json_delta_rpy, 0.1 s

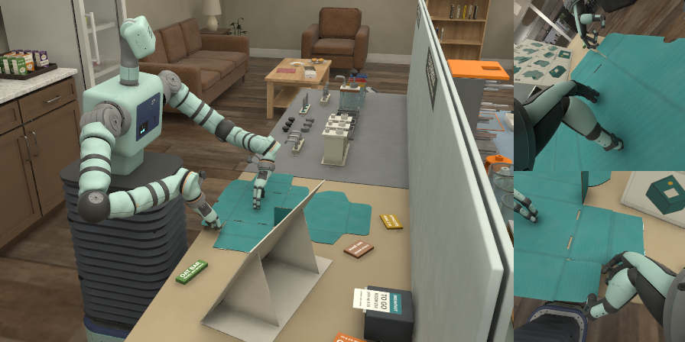R 380 -185 28, -28 55 -79, 83 -28 -49, 29, tips 13 11 91, 13 69 92, 5 36 62. L 503 28 14, 1 -4 -100, 0 100 -4, 81, tips 12 9 103, 18 -89 104, 4 -83 106. Base. Camera 909 -1549 878, -23 88 -41, 97 25 -1

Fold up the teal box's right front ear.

{"right": {"position": {"x": 0.4, "y": 2.9, "z": 6.3}, "rotation": {"roll": 1.9, "pitch": -0.2, "yaw": 0.2}, "grip": 0.33}, "left": {"grip": 0.83, "middle": {"middle_x": 0.0, "middle_y": -1.3, "middle_z": -0.1}}}
